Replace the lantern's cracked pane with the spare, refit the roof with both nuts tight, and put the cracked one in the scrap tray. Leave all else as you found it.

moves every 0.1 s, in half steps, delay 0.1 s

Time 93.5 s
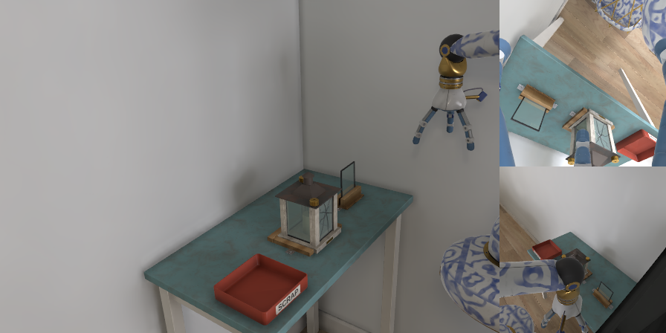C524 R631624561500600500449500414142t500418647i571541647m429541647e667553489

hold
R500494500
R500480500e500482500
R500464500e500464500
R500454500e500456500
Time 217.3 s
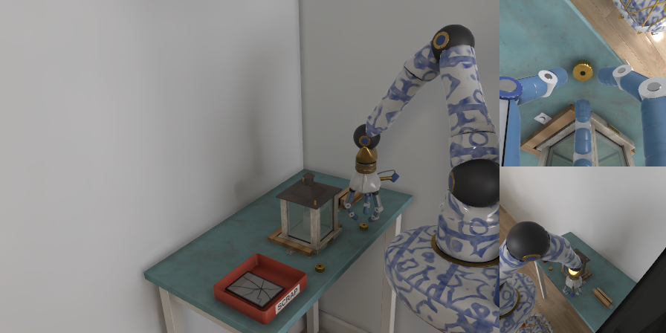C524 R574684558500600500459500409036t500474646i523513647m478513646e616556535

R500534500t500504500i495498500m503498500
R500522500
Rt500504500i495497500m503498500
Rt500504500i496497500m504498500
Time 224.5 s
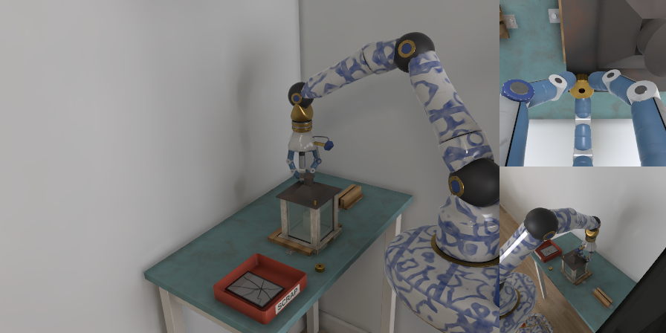C524 R530651571500600500403500476017t500483646i513507646m484509646e593557531

R499502501499614499500
R499502501499616499500
R499502501501614499500
R499502501501614499500
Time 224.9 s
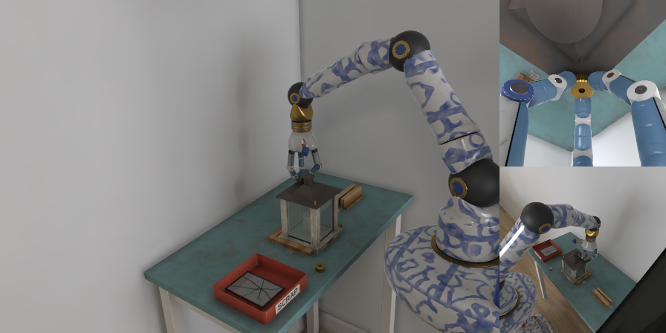C524 R529651571500600500420500560017t500483646i513507646m484509646e589555527

R500502503500616500500
R500502503500614500500
R500502503500614500500e486498489
R501502501500616500500
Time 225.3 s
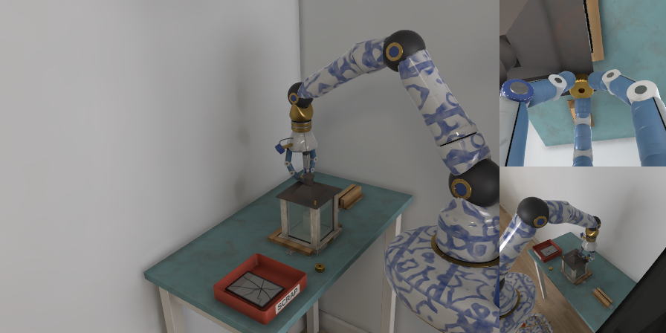C524 R529651571500600500494500600017t500483646i513507646m485509646e584554522

R501502501499614499500t499512494i485493492m516489491
R501502501500614497500
R501502501501616499500
R501502501501616499500
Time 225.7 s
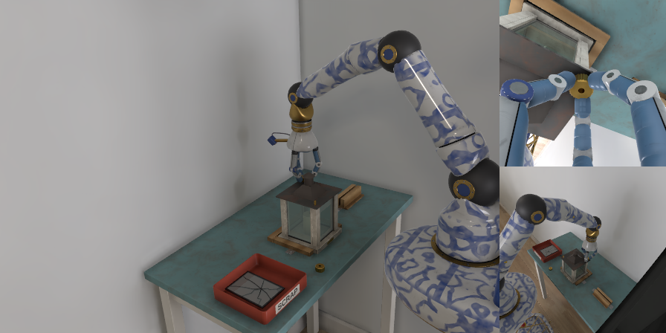C524 R530651571500600500573500568017t500483646i513507646m484509646e581553519

R501502501500612500500
R503502500500614500500t499510496i489494494m512492493
R503502500500616497500t500503499i496498498m504497498e486502486
R501502499500606497500t500499500i501500500m500501500
